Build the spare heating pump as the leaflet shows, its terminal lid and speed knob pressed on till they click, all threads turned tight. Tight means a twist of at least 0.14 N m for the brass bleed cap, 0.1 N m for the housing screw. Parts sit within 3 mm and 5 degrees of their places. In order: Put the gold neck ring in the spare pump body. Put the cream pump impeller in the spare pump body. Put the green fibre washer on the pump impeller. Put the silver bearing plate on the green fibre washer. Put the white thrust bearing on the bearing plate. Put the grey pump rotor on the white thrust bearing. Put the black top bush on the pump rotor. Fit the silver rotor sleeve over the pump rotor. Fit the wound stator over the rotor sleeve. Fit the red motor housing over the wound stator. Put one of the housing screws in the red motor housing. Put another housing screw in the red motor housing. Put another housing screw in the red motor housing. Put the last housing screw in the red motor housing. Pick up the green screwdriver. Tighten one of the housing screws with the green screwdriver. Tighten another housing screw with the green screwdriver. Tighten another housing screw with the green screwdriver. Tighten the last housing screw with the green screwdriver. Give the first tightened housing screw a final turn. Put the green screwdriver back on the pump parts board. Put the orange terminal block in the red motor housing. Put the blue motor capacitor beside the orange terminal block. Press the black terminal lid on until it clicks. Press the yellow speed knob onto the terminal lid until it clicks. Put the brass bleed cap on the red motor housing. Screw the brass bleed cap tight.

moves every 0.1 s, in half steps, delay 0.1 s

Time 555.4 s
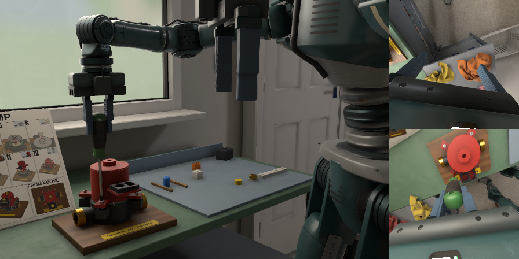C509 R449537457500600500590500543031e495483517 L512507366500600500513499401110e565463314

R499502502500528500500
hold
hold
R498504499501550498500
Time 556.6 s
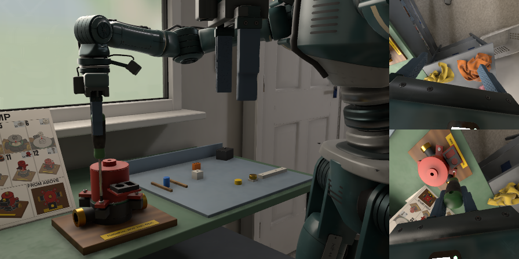C509 R447537458500600500521500402031e495487516 L512507366500600500513499401110e565463314

R501502506498624499500
R502502504500624500500
R503502502500624500500e503512500
R503502502500622500500
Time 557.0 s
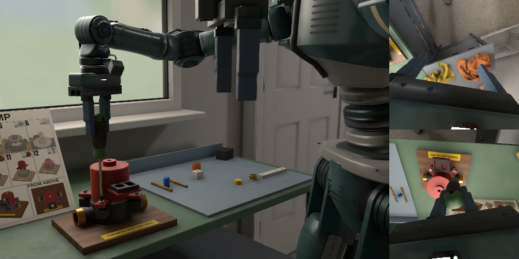C509 R448537459500600500436500423031e496489516 L512507366500600500513499401110e565463314

R504502501500624500500
R503496500500622500500
R503490500500606500500e501506496
R500490500500524500500e499492502
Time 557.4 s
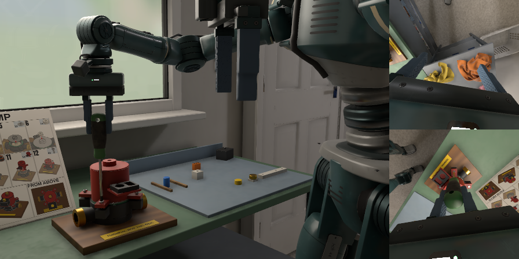C509 R448537459500600500400500501031e497492516 L512507366501600500513499401110e565463314

R497494500500434500500
R497498500500386500500
R497500500500378500500
R496498499500378500500
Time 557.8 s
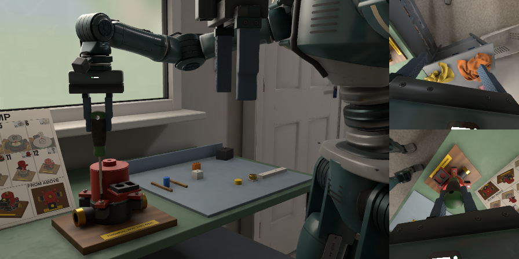C509 R448535459500600500403500477031e496490516 L512507366500600500513499401110e565463314

R497500498500378500500e494482501
R498500496500378500500
R497498498500378500500
R500498497500376500500
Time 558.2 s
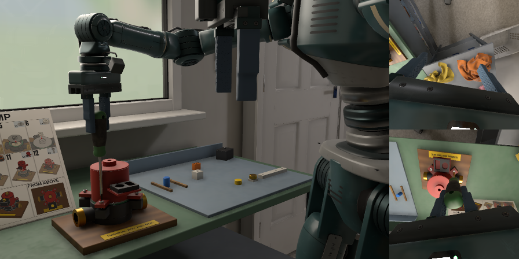C509 R448535459500600500457500410031e496487516 L512507366501600500513499401110e565463314

R501500496500376500500
R501500496500376500500e497486500
R501500496500378500500
R501498498502378501500
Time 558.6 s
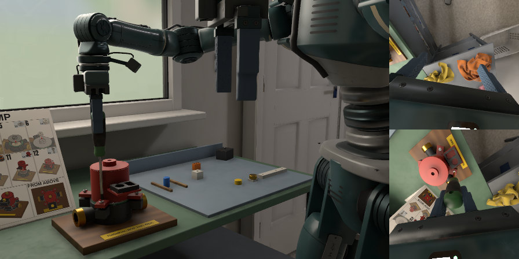C509 R447535458501600500544499410031e495485516 L512507366501600500513499401110e565463314

R502498497502378501500
R504500498500376500500e498486503
R504500498500376500500
R504500501500376500500
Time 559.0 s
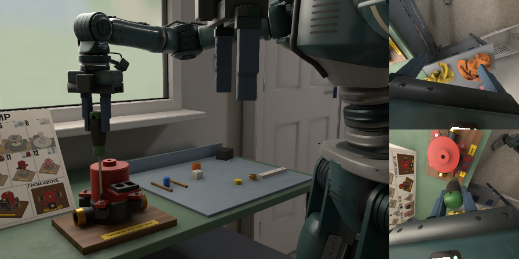C509 R448535457501600500598499478031e495483516 L512507366501600500513499401110e565463314

R504500501500378500500
R503500502500376500500
R503498502500378500500e498488503
R503498502500378500500
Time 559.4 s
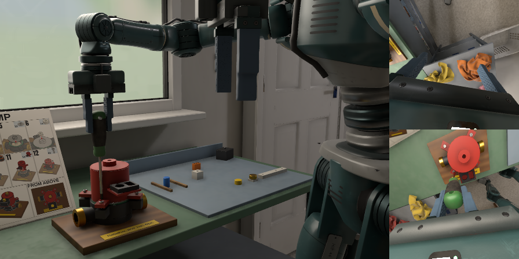C509 R449535458501600500578500563031e495482517 L512507366500600500513499401110e565463314

R502500501500376500500
R500506503500376500500
R500512503500394500500
R500510503500476500500e500500503
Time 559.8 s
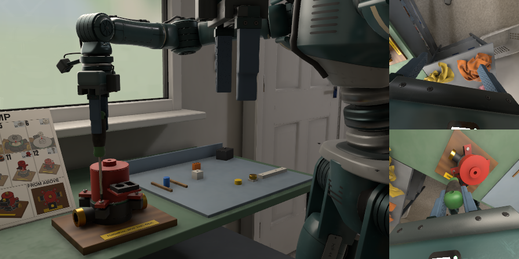C509 R449536458501600500499500600031e494481518 L512507366501600500513499401110e565463314

R500504500500566500500
R500504497500614500500
R498504496500624500500
R497504498500624500500e499504494
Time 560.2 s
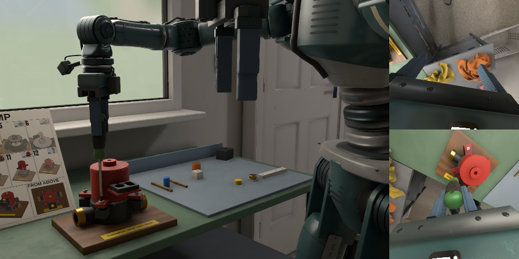C509 R449537458501600500523500597031e495481518 L512507366500600500513499401110e565463314

R497504498500624500500
R496504499500624500500
R496504499500624500500
R494502501500624500500e501508496
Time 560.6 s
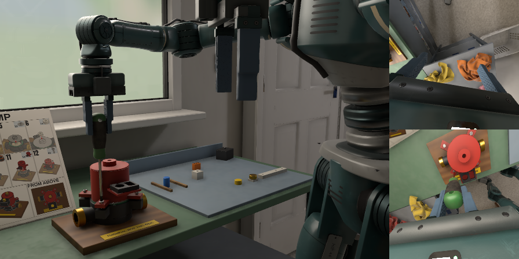C509 R449537457500600499591500542031e495483517 L512507366500600500513499401110e565463314

R496502502501622498500
R496502502500622500500
R498502503500624500500e502506501
R498502503500622500500
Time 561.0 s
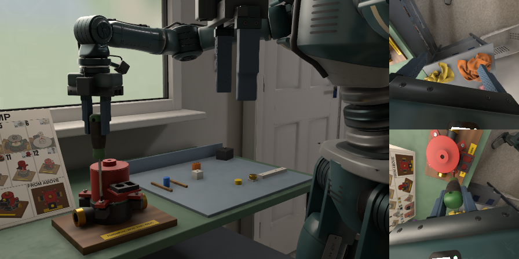C509 R448537457500600499589500455031e495485516 L512507366500600500513499401110e565463314

R498502503500624500500
R499502504500624500500
R499502504500624500500e503510500
R501502506500622500500
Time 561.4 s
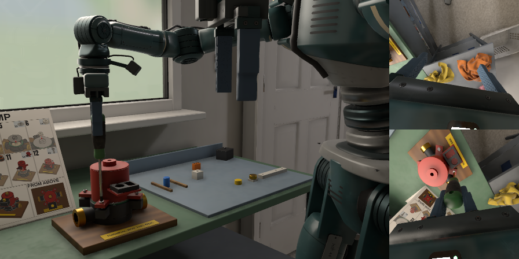C509 R447537458500600500520500402031e495487516 L512507366501600500513499401110e565463314

R502502504500622500500
R502502504500624500500e503512500
R503502502500622500500
R503502502500622500500
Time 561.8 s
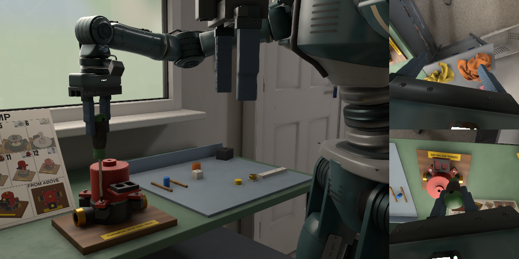C509 R448537459500600500436500423031e496489516 L512507366500600500513499401110e565463314

R504502501500622500500e504514498
R503496500500624500500
R503490500500608500500
R500488500500524500500
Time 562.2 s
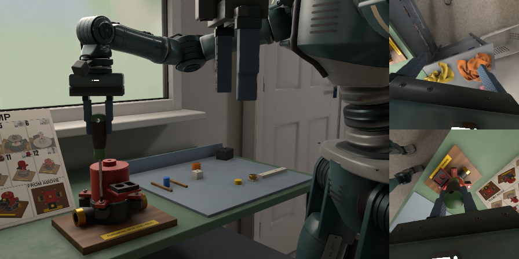C509 R448537459500600500400500501031e497492516 L512507366501600500513499401110e565463314

R499490502500432500500
R496498502500386500500e496480509
R494500501500378500500
R496500499500378500500
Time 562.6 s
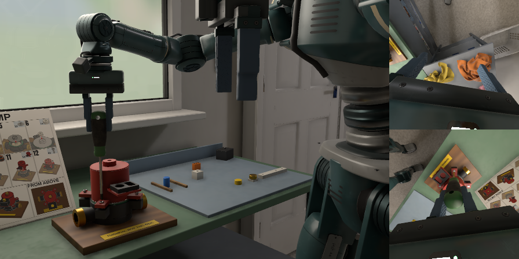C509 R448535459500600500403500477031e496491516 L512507366500600500513499401110e565463314

R498500496500378500500
R498500496500378500500e498484503
R498500496500378500500
R498498496500376500500
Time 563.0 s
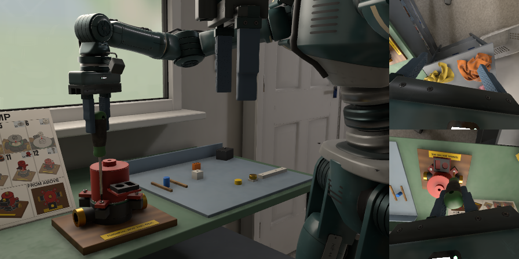C509 R448536459500600500457500410031e496488516 L512507366500600500513499401110e565463314

R501498496500376500500
R501498496502378501500
R501500498502378501500e498484503
R502500497500378500500
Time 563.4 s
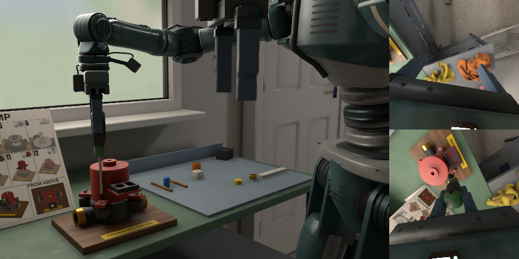C509 R447535458500600500544500410031e495486516 L512507366500600500513499401110e565463314

R502500497500376500500
R504500498500376500500
R504500498500386500500
R503500500500428500500
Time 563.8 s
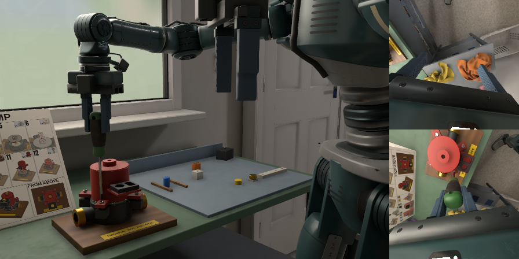C509 R448536457500600500598500479031e495484516 L512507366501600500513499401110e565463314

R500500500500472500500
hold
hold
R503498500500450500500e497490500
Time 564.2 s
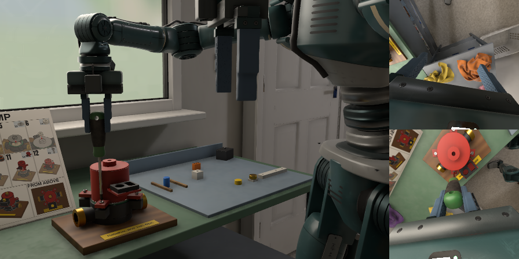C509 R448536457501600499599499511031e495483517 L512507366501600500513499401110e565463314

R504498501502400501500
R503498502500380500500
R503500502500378500500
R503500502500378500500e501490508
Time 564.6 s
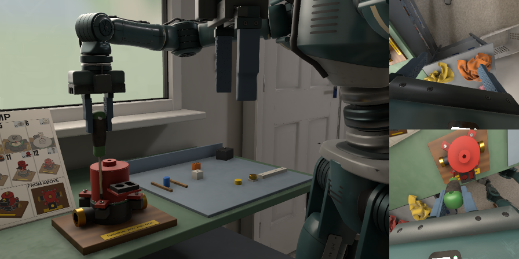C509 R449535457501600500577499563031e494482517 L512507366501600500513499401110e565463314

R503500502500378500500
R502506504500378500500
R499512504500384500500
R499510502500426500500
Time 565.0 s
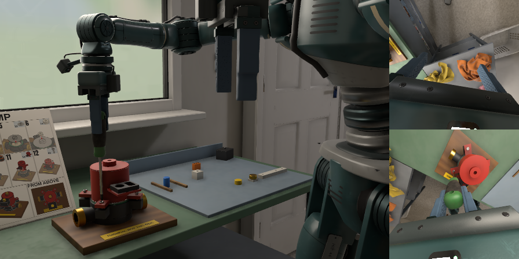C509 R449536458501600500499500600031e494481518 L512507366500600500513499401110e565463314

R499504502500472500500
hold
hold
R500504500500534500500
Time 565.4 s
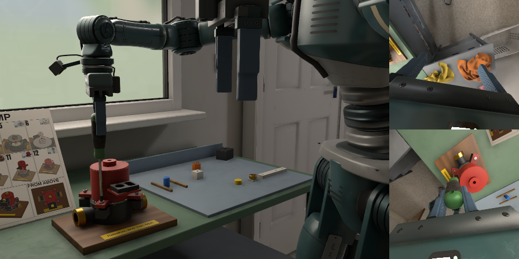C509 R449537458501600500467500594031e495481518 L512507366500600500513499401110e565463314

R501504498500568500500e500500500
R500506497500582500500
R500506497500584500500
R498504499500584500500
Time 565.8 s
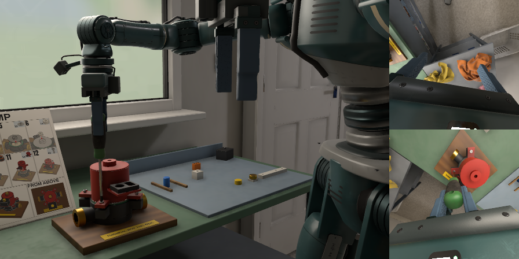C509 R449537458501600500503500600031e495481518 L512507366500600500513499401110e565463314

R498502499500584500500
R498504499500584500500
R498504499500584500500e498500496
R497504498501584498500
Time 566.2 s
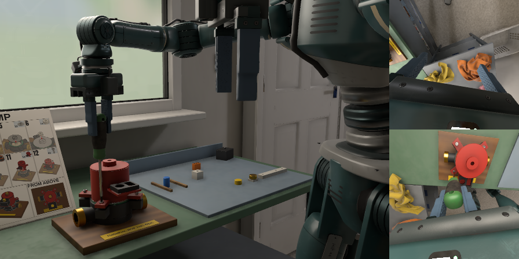C509 R449537458501600499560500580031e495483518 L512507366500600500513499401110e565463314

R496502499501584498500
R497502500500582500500
R497502500500582500500
R497502500500584500500
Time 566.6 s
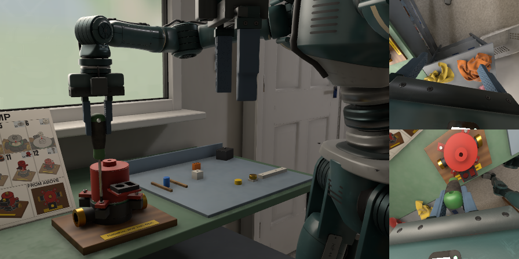C509 R448537457501600499595500533031e495483517 L512507366501600500513499401110e565463314

R497502500500580500500
R499502502500562500500e498500499
R499502502500540500500
R499502502501530498500
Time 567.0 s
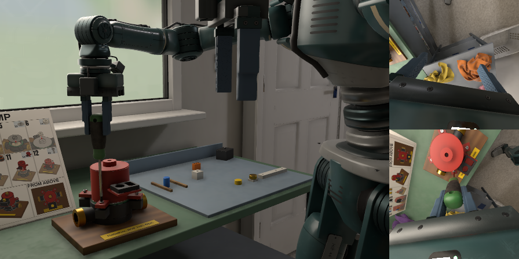C509 R448537457500600499598500479031e495484517 L512507366500600500513499401110e565463314

R499502502501528498500
R500502500500528500500
R500502500500530500500
R499502502501530498500
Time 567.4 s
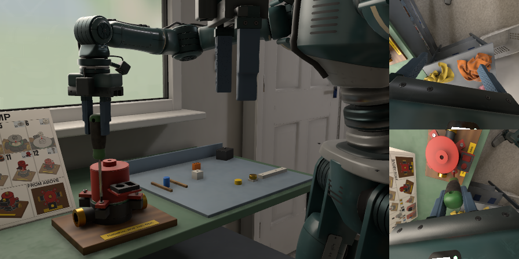C509 R448537457500600499592500460031e495485516 L512507366500600500513499401110e565463314

R499502502501528498500
R499502502500528500500
R500500500500494500500
hold
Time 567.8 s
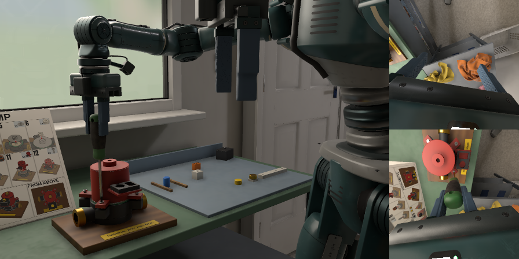C509 R448537457500600499582500443031e495485516 L512507366500600500513499401110e565463314

hold
hold
hold
R500490500
R497480500500492500500
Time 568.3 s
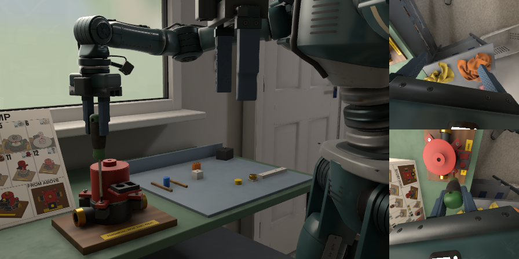C509 R448537457500600499586499449031e495485516 L512507366500600500513499401110e565463314

R484474498500452500500
R471474499500408500500
R464480509502388501500
R463484521502384501500
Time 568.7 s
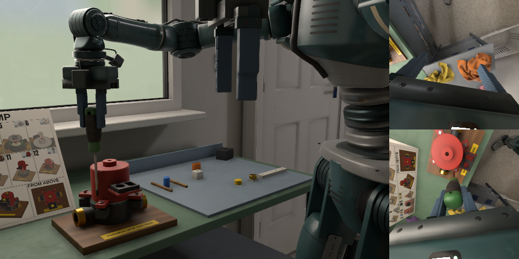C509 R444532457501600499598499480031e494482514 L512507366500600499513499401110e565463314

R466490530502382501500e495478497
R468492534499382502500e497480505
R473498538499384502500e499488512
R477500540502384501500e502492514
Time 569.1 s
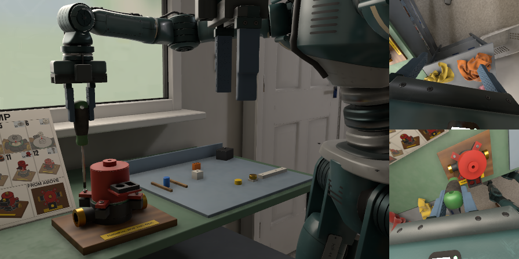C509 R437530463501600500580500561031e493478513 L512507366500600500513499401110e565463314

R483506542502384501500e501496516
R490510542500384500500e502502521
R501516540500384500500e505506531
R510520534500392500500e507508535
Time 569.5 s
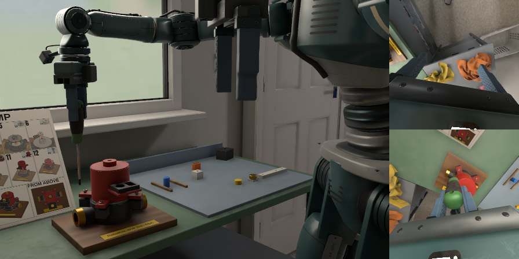C509 R433531472500600500507500600031e494477517 L512507366500600500513499401110e565463314

R509514519500432500500
R503504507
R500498500500496500500
hold
